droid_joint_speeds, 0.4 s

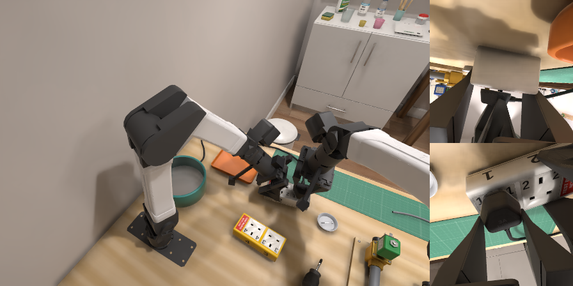R joints 43 28 83 52 95 36, 370 3 862, 27 14 -95, -11 99 11, 48. L joints 25 6 132 7 51 -41, 350 70 825, 14 -76 -64, 98 18 0, 60. Camera -90 40 1447, 60 35 -72, 50 -87 0

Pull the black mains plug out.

[0.15, 0.00, -0.04, 0.02, 0.35, -0.05, 0.49, 0.01, 0.01, 0.00, -0.02, 0.04, 0.03, 0.34]
